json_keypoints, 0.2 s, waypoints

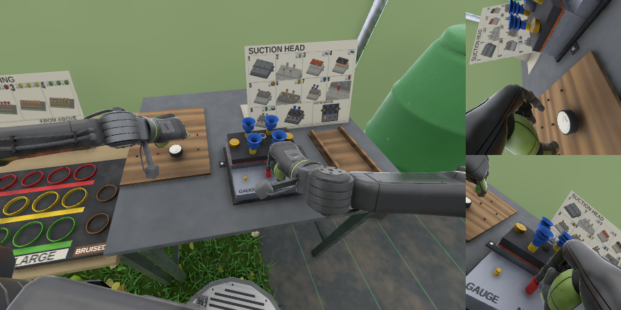R 434 -31 90, 31 17 -94, 89 31 35, 0, tips 21 44 80, 18 49 125, 6 43 74, -10 40 66, -22 39 60. L 490 281 82, 42 39 -82, -67 74 1, 36, tips 15 -12 124, 15 -82 125, 7 -44 74, -10 -40 66, -21 -39 59. Base. Head 10 49. Camera 98 15 511, 65 12 -75, 18 -98 0
{"right": {"points": [396.9, -51.6, 202.7, 424.7, -34.2, 86.9, 442.5, -28.1, 93.8], "thumb": [21.1, 43.8, 80.3], "index": [17.6, 48.5, 124.8], "middle": [5.9, 43.2, 74.0], "ring": [-10.2, 40.4, 66.3], "little": [-22.2, 38.9, 60.0]}, "left": {"points": [439.0, 234.4, 180.3, 470.9, 301.8, 82.2, 508.2, 260.5, 81.8], "thumb": [15.0, -12.1, 124.0], "index": [15.1, -81.8, 125.1], "middle": [6.6, -43.8, 74.2], "ring": [-9.6, -39.9, 65.7], "little": [-21.1, -39.5, 59.5]}, "base": [0.0, 0.0, 0.000], "head": [0.180, 0.853]}

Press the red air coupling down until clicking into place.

{"right": {"points": [396.2, -52.1, 191.6, 423.5, -35.2, 75.6, 441.3, -29.1, 82.3], "thumb": [21.1, 43.9, 80.0], "index": [17.3, 47.4, 124.3], "middle": [5.9, 43.5, 74.2], "ring": [-10.2, 40.6, 65.9], "little": [-22.4, 38.8, 60.7]}, "left": {"points": [439.2, 234.3, 180.1, 471.1, 301.6, 82.0, 508.3, 260.4, 81.6], "thumb": [15.1, -12.2, 124.0], "index": [15.2, -82.0, 125.1], "middle": [6.6, -43.8, 74.3], "ring": [-9.7, -39.8, 65.6], "little": [-20.9, -39.5, 59.6]}, "base": [0.0, -0.1, 0.000]}
